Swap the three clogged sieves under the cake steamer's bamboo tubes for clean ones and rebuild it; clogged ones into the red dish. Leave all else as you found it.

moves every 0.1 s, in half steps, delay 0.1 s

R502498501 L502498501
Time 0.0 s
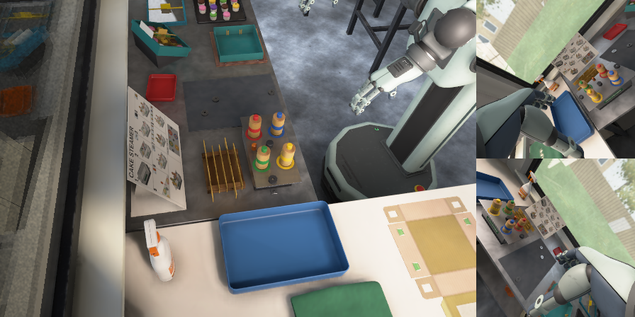C555 R569641491500600500405500468080t513490603i518589604m503590605r489590602e618591560 L583638393501600500595499530080t513510603i518411604m503411605r489410602e671594384

B503499503
B512497510
B525494520
R494504500 L494504500 B537492529
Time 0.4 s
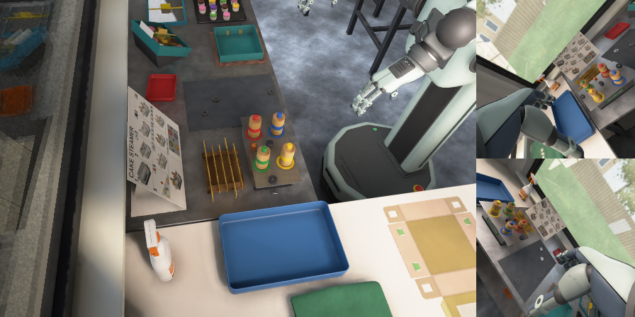C555 R567641489499600499406499467080t513490603i518589604m503590605r489590602e616591559 L583637390500600500595500532080t513510603i518411604m503411605r489410602e670594383

B546491537
B551490541
B552489542
B551489542
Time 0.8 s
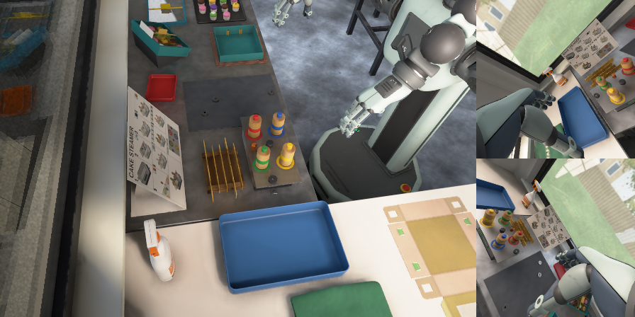C555 R545642472500600500410500457080t513490603i518589604m503590605r489590602e590591548 L572638376501600500591499542080t513510603i518411604m503411605r489410602e662594379

B546491538
B539492532
B529494524
B517496514
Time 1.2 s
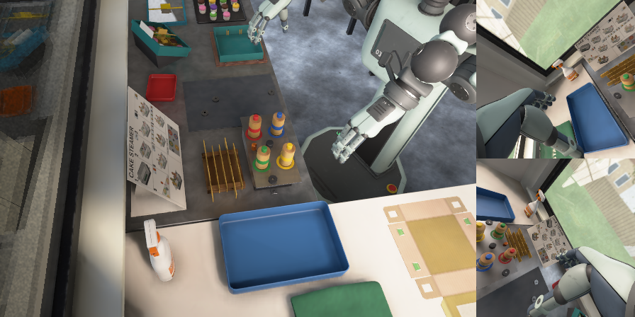C555 R529642454500600500415500447080t513490603i518589604m503590605r489590602e564591534 L566638362501600500586499552080t513510603i518411604m503411605r489410602e654594374

hold
hold
hold
hold
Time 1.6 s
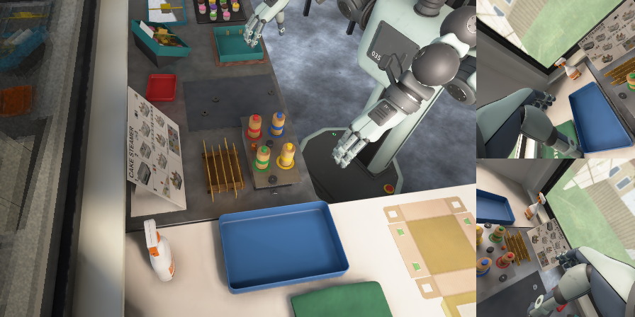C555 R528641453500600499416500446080t513490603i518589604m503590605r489590602e559591531 L566637360500600500585500553080t513510603i518411604m503411605r489410602e653593373

hold
hold
hold
hold
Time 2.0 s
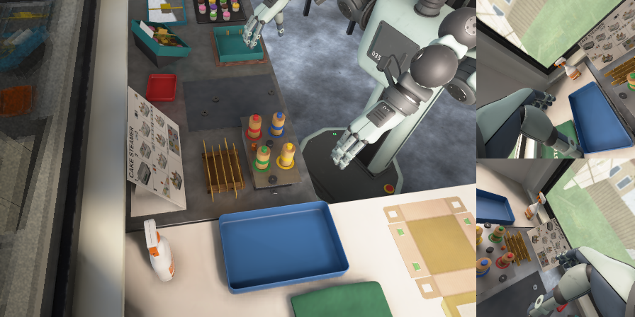C555 R527642452500600500416500446080t513490603i518589604m503590605r489590602e558591531 L565638360501600500585499553080t513510603i518411604m503411605r489410602e653594373

hold
hold
E499500
E486500
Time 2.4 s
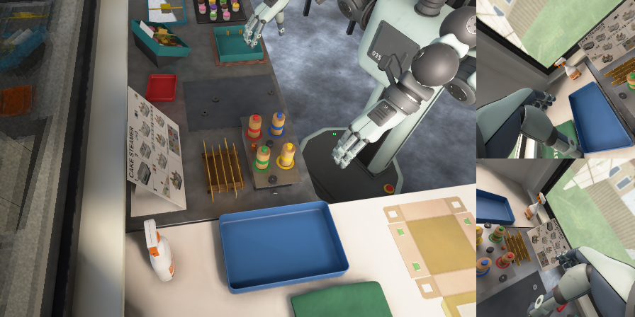C555 R527641452500600500416500446080t513490603i518589604m503590605r489590602e558591531 L565638360501600500585499553080t513510603i518411604m503411605r489410602e653594373

E461500
E434500
E422500
E433500
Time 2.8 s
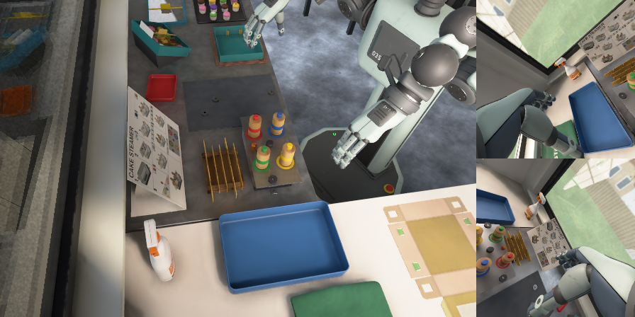C555 R527641452500600500416500446080t513490603i518589604m503590605r489590602e558591531 L565638360501600500585499553080t513510603i518411604m503411605r489410602e653594373

hold
hold
hold
hold
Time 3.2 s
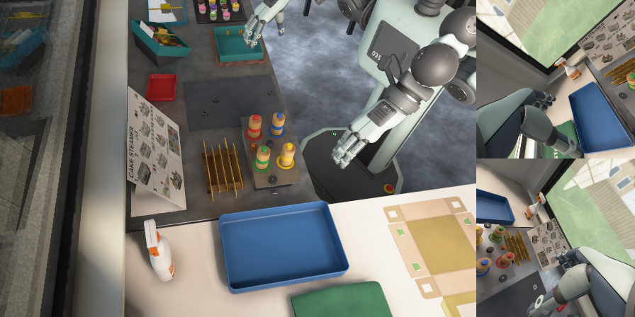C555 R527641452500600500416500446080t513490603i518589604m503590605r489590602e558591531 L565638360501600500585499553080t513510603i518411604m503411605r489410602e653594373

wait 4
Ri498500500m500490501r500495501
Ri497500500m500463490r500472498
Ri496500500m501451469r501448478
Ri497500500m502463462r502454460
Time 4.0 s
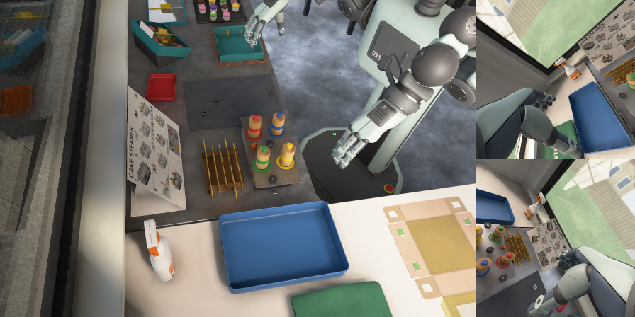C555 R527641452500600500416500446074t513490603i515589604m503564601r490571602e558591531 L565638360501600500585499553080t513510603i518411604m503411605r489410602e653594373

Rm501484471r501475458
hold
Rm500498494
Rm500499496r500500496
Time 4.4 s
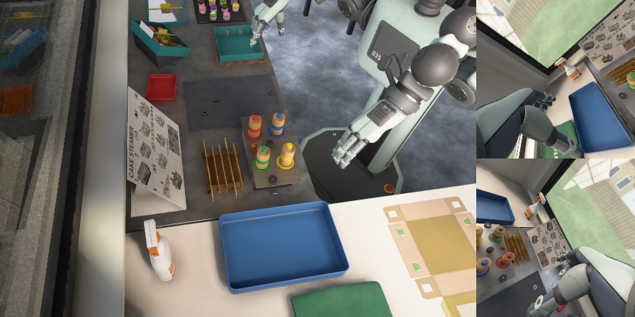C555 R527641452500600500416500446061t513489603i513589604m505537566r491534559e558591531 L565638360501600500585499553080t513510603i518411604m503411605r489410602e653594373

Rr500500498
Rr500500499 Li501500500r500506501
Lm501500500r500528499
Li502500500r501552479
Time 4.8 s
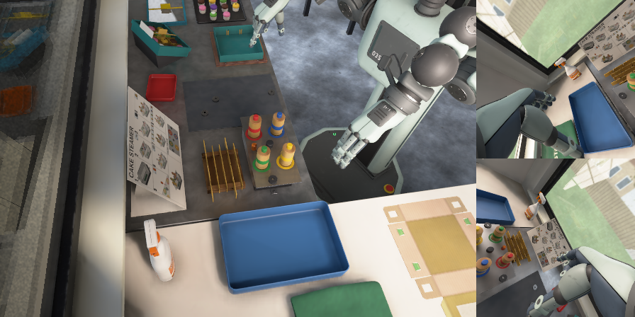C555 R527641452500600500416500446060t513489603i513589604m505536563r492534555e558591531 L565638360501600500585499553080t513510603i518411604m503411605r489411602e653594373

Lm502500500r502547457
Lr500526460
Lr500504476
Lr501501493
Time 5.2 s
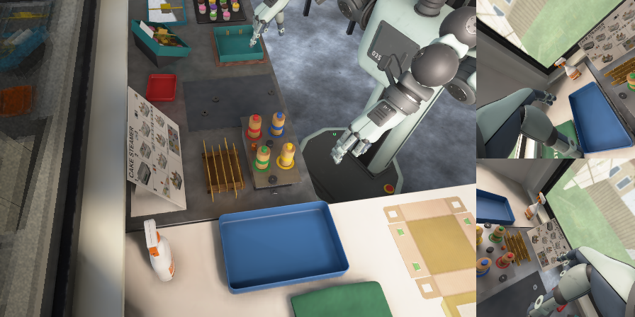C555 R527641452500600500416500446060t513489603i513589604m505536563r492534555e558591531 L565638360501600500585499553080t513510603i520411604m505411605r491467562e653594373

Lr501500495
R492504499500494500500t500503501i500497501 L498502512500504500500t500497501i500506501m500503500
R472514495500484500500t500506501i499494501 L492508535500510500500t500494501i500509501m500507500
R451534491500472500500t500508500i499491499 L481520560500520500500t500491501i500511501m500509500
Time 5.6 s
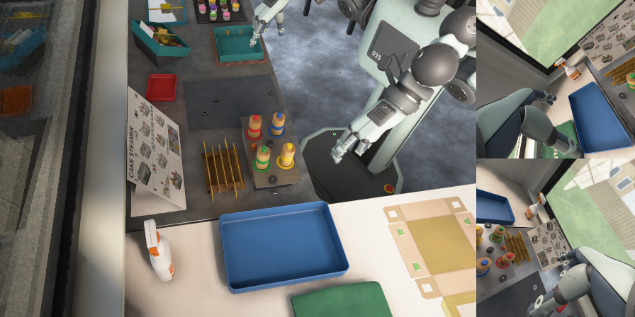C555 R526642452500600500417500445059t513490603i513588604m505536563r492534555e558592531 L565638361501600500585499552080t513510603i520413605m505411605r492467556e653594373

R439556491500460500500t500510495i500490494 L473534580500532500500t500490500i500510500m500510500
R435576490500452500500t500511490i500490490 L469546592500540500500t500489500i500509500m500511500
R441586489500448500500t500511487i500491488 L469552594500544502500t500494500i500504500m500505500
R447590490500448500500t500510490i500491492 L471556592500546502500t500495500i500503500m500505500
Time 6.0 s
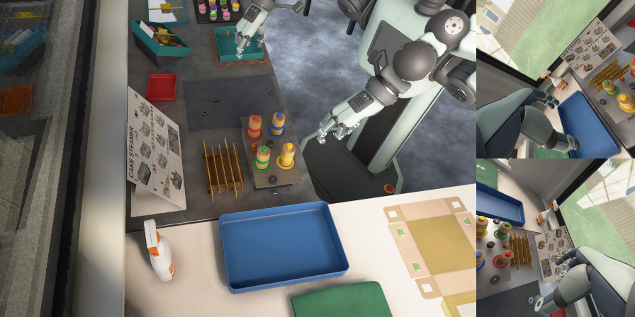C555 R513655449500600500438500421037t513505598i513573597m505536563r492534555e547604533 L559646378501600500596499529058t513497604i520428605m505425605r492466555e648595372

R447588488498450500500t500504498i500499500 L474558589500546500500t500496500m500502500
R441582487498450500500t500509498i501492498m501500498r500500499 L474558589500546500500t501483499i500508500m500508499r500500499e450524493
R435574486500450500500t500503499i500498499m501500500r500499500 L472558588502546500500t500498500i500501500m500502500r500499500
R436560484500456502500i500499498r500500501 L470560588502544500500r500500501
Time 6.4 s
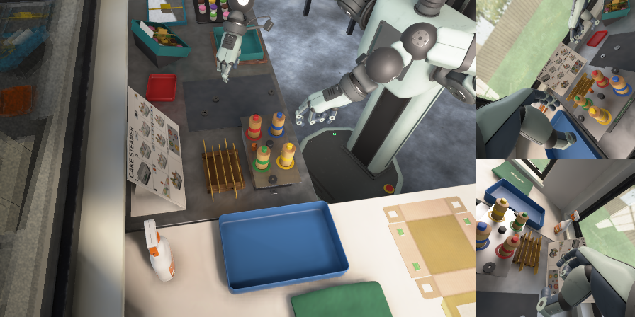C555 R500673447501600500471500404023t513514592i513564592m505536562r492534555e539614528 L553659398501600499600499495042t513486604i520432606m505431605r492466555e639600371

R448538486500466502500i500501500m500500501r500500501 L472558586500544500500r500500501
R467518492500478502500 L474554589500544502500
R486504497i500499500 L473548593502544502500
L474538585500536500500
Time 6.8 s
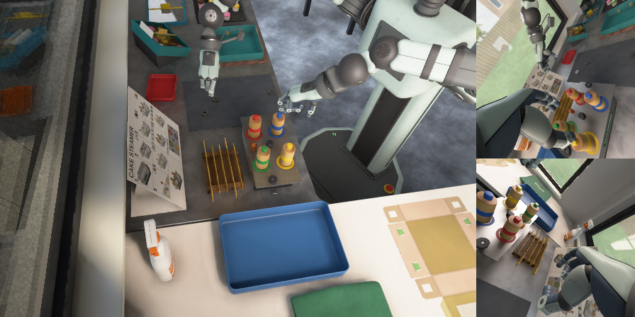C555 R490681444500600500492500400023t513514591i513565592m506536562r492534556e536618520 L547670414500600499594499467049t513491604i520430606m505429605r492466556e629603373

L480524565500522500500e449520525
R504496501500500500500 L488512543502510500500
R504496499 L497504518
hold
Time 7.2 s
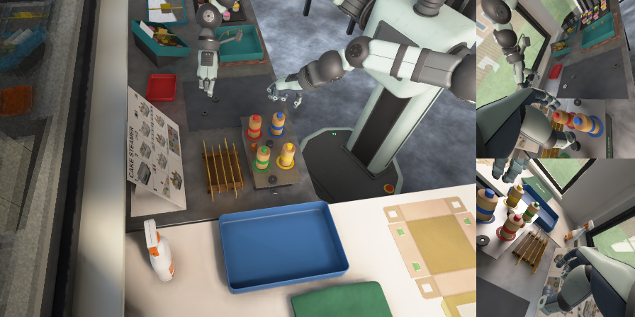C555 R489681444500600500493500400023t513514591i513564592m505536562r492534556e536618519 L542676429501600500587499450049t513492604i520430606m505429605r492466556e619606378

hold
hold
hold
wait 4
R504498499 L504498499
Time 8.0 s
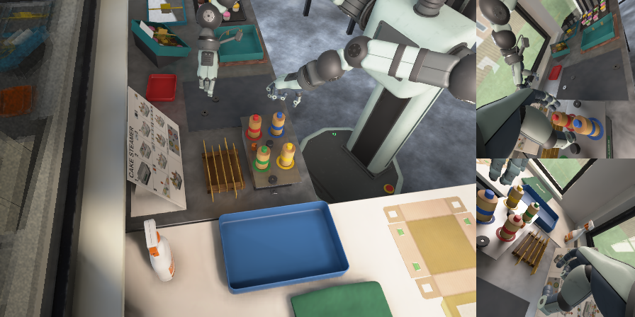C555 R490681444500600500493500400023t513514591i513564592m505536562r492534556e536618519 L542676429500600500587500450049t513492604i520430606m505429605r492466556e618606378

L505498497
hold
hold
hold
L502526500
